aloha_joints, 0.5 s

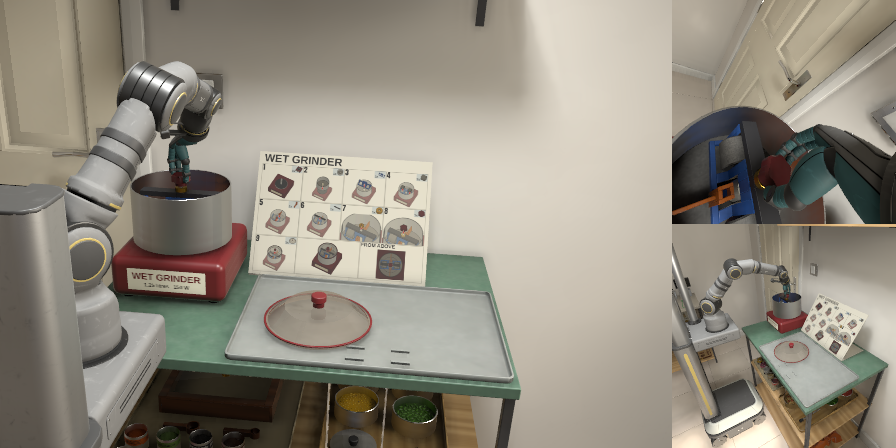R joints 38 35 40 80 4 45 -47, 589 -5 1049, -2 0 -100, 80 60 -1, 32, tips 10 16 104, 20 61 105, 5 61 104. Torso joints 579. Base. Camera -795 -447 1506, 93 6 -37, 8 -100 4
[0.660, 0.610, 0.705, 1.404, 0.076, 0.782, -0.819, 0.40, 0.010, 0.016, 0.104, 0.020, 0.061, 0.105, 0.005, 0.061, 0.104, 0.579, 0.000, 0.000, 0.000]

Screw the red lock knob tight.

[-0.112, 0.407, -0.037, 1.558, -0.520, 0.711, 0.928, 0.22, 0.016, 0.034, 0.101, 0.019, 0.052, 0.103, 0.005, 0.054, 0.103, 0.578, 0.000, 0.000, 0.000]
